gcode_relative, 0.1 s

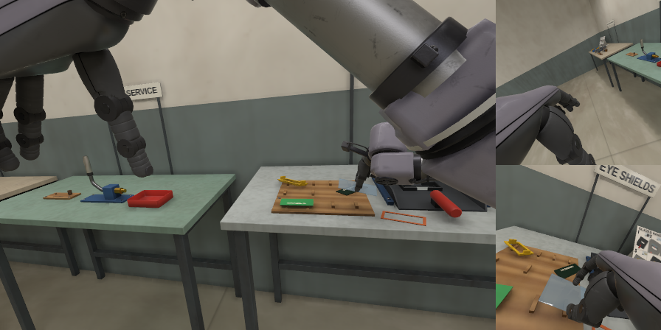R 457 -424 87, 34 -17 -93, 2 -98 19, 20, tips 14 22 124, 23 70 125, 5 45 63, -12 42 56, -28 40 51. L 574 244 332, 23 -8 -97, -87 -46 -17, 96, tips 15 12 123, 26 -105 124, 5 -106 125, -16 -106 122, -40 -102 103. Base. Camera 321 342 371, 55 -79 -26, -83 -55 -10

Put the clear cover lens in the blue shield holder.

T1 G91 G1 X-11.6 Y-19.2 Z3.4 A-1.2 B0.2 C0.2 S4.4
